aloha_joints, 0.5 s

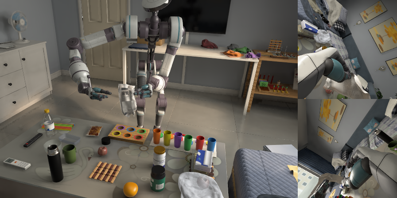R joints 58 74 -62 98 45 34 109, 688 -351 340, 26 97 0, 97 -26 0, 24, tips 21 27 153, 22 89 154, 9 54 93. L joints 32 -13 -20 109 4 -30 84, 733 -157 371, 50 -87 1, -85 -49 20, 0, tips 21 -49 154, 25 -66 156, 9 -56 79. Torso joints 347. Camera 2145 -167 967, -91 7 -41, 6 100 3
[0.561, -0.227, -0.345, 1.908, 0.067, -0.526, 1.459, 0.00, 0.021, -0.049, 0.154, 0.025, -0.066, 0.156, 0.009, -0.056, 0.079, 1.019, 1.296, -1.077, 1.706, 0.787, 0.587, 1.904, 0.20, 0.021, 0.027, 0.153, 0.022, 0.089, 0.154, 0.009, 0.054, 0.093, 0.347]

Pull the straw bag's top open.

[0.561, -0.227, -0.345, 1.908, 0.067, -0.526, 1.459, 0.00, 0.025, -0.086, 0.137, 0.032, -0.030, 0.138, 0.009, -0.056, 0.079, 1.019, 1.296, -1.077, 1.707, 0.787, 0.587, 1.905, 0.20, 0.021, 0.027, 0.153, 0.022, 0.089, 0.154, 0.009, 0.054, 0.093, 0.347]
